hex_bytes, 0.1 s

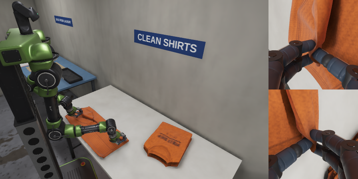R -87 975 912, 52 71 48, 52 -70 49, 0, tips 0 -10 144, 12 3 146, -12 2 147. L -520 954 1224, 35 67 65, -32 74 -59, 0, tips 0 7 144, 12 -5 146, -12 -5 146. Base. Camera 1017, 0 50 87, 100 1 0

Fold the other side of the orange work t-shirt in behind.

7FE7F47F8800800800FFF80080080080080080080080080080481F8087FF7F87DBFF4800800800800800800800800800800800800
